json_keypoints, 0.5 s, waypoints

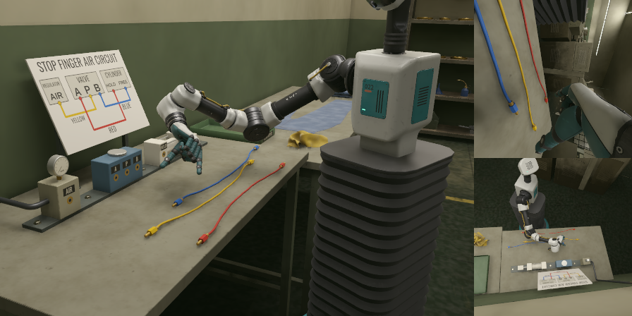R 544 -324 115, 66 37 -66, -51 86 -3, 72, tips 15 -12 123, 16 106 124, 6 44 75, -10 40 67, -21 39 59. Base. Camera 1226 709 557, -62 -72 -31, -76 65 3
{"arm": {"points": [465.1, -367.6, 194.4, 567.1, -363.2, 116.4, 520.5, -283.9, 114.1], "thumb": [15.1, -12.3, 123.0], "index": [15.5, 105.5, 123.8], "middle": [5.9, 43.9, 74.6], "ring": [-10.1, 39.8, 66.8], "little": [-21.1, 38.7, 59.3]}, "base": [0.0, 0.0, 0.000]}

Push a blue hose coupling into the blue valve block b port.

{"arm": {"points": [465.2, -367.9, 184.4, 562.8, -356.7, 106.2, 525.7, -292.4, 104.4], "thumb": [15.1, -0.3, 124.0], "index": [15.5, 92.4, 125.2], "middle": [5.9, 43.9, 74.5], "ring": [-10.2, 39.5, 67.2], "little": [-21.6, 38.4, 59.9]}}
